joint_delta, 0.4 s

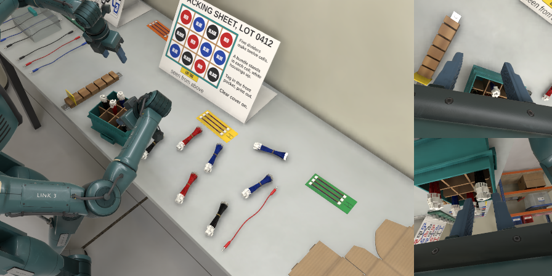R joints 57 2 -62 68 -87 86 105, 406 122 128, -46 53 -71, -76 -65 0, 29. L joints 60 71 -61 124 65 -96 -82, 411 339 189, 23 19 -95, 76 -65 5, 60. Torso joints 414. Base. Camera 432 -788 1132, 16 60 -78, 97 -25 0

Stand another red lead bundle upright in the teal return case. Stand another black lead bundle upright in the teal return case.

R497594536612474499470529 L528352444504377430578500 T499 B500500500
